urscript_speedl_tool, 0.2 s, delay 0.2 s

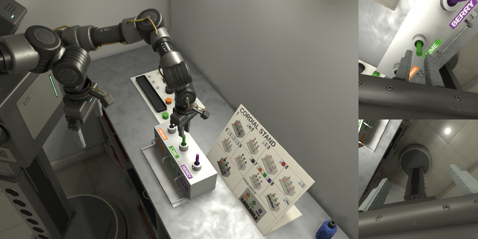R -247 661 608, 0 100 0, -21 0 -98, 110. L 20 951 851, 0 100 0, -65 0 -76, 24. Base. Camera 1171, 0 72 69, 100 0 0

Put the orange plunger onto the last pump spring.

speedl(in_tool([0.000, 0.000, 0.000, 0.00, 0.00, 0.00]), a=5) # right
rq_move(0) # right
speedl(in_tool([-0.120, -0.177, 0.006, 0.01, 0.00, -0.20]), a=5) # left
rq_move(200) # left
set_base([0.000, 0.000, 0.00])
